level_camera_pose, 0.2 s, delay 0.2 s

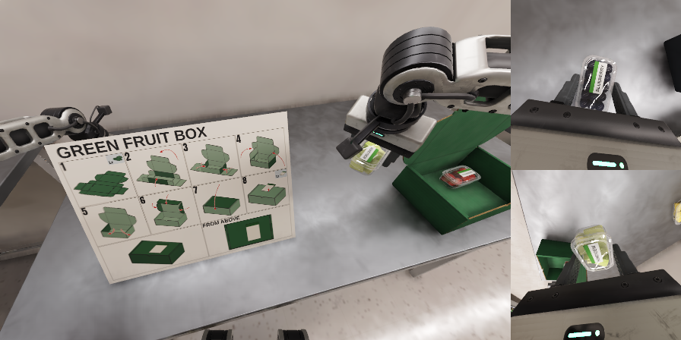R 237 278 298, 29 91 31, -74 0 67, 58. L -408 452 467, 14 91 39, 94 0 -34, 59. Base. Head 0 48. Camera 479, 0 74 67, 100 0 0
R559570325529591531426500567058 L398613367514591539594500466059 B500500500 E500500

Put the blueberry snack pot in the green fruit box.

R562570324529590531427500569055 L398611367514591539594500466055
